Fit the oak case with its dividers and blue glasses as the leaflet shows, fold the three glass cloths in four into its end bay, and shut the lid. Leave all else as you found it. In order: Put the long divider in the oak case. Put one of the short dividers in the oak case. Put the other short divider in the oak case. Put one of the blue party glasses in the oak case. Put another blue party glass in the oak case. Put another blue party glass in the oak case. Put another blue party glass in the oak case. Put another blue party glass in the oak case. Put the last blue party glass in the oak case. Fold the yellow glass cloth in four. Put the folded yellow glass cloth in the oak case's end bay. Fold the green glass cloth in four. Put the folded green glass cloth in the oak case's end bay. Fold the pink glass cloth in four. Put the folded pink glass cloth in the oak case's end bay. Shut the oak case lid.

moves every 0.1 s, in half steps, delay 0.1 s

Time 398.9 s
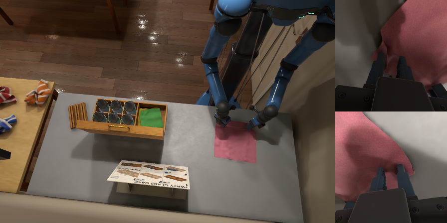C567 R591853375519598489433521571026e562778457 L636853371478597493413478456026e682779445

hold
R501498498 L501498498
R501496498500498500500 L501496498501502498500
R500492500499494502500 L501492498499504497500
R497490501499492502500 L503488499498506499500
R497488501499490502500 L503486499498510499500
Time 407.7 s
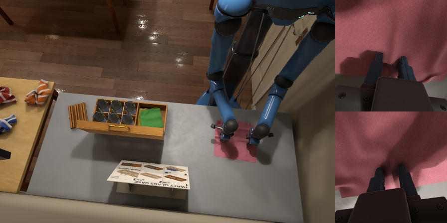C567 R589856354499600500484500401030e569780429 L633856347500600500516500599031e668779416

hold
R499504502
hold
L500504500500500500497
hold
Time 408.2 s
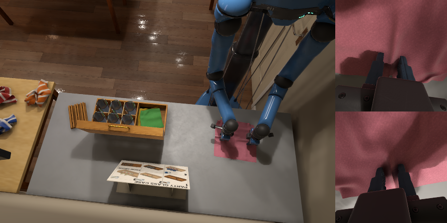C567 R589856354500600500484500401027e569780429 L633856347500600500516500599026e668779416

R499506502500500500497 L502504501500500500497
hold
R499504502
hold
hold
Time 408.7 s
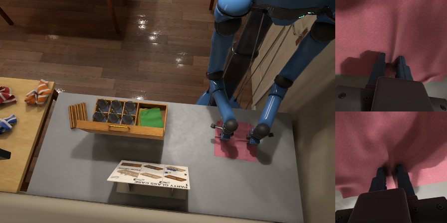C567 R589856354500600500484500401024e569780430 L633856347500600500516500599023e668779417

L500506500
R499506502502500501496 L500506500500500500497
L502504501
R497504501
hold
R499504502500500500496 L501506498501500498496
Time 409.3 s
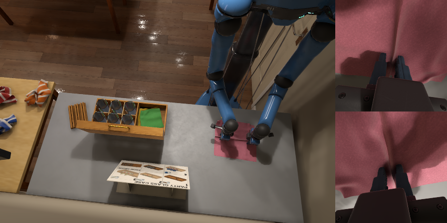C567 R589856354500600500484500401020e569780429 L633856347500600500516500599020e668780417

hold
R499506502500500500496 L500504500500500500496
hold
L502504501500500500497
R500504500
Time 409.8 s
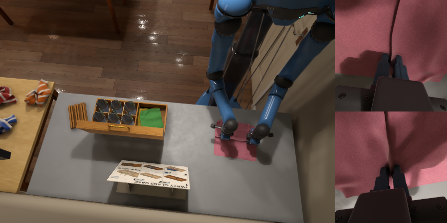C567 R589856354500600499484499401013e569780430 L633856347500600500516500599009e668779416

R500504500502500501497 L502506501500500500497
R497504501502500501497
R497504501500500500497 L502504501500500500505
hold
R499504502502500501504
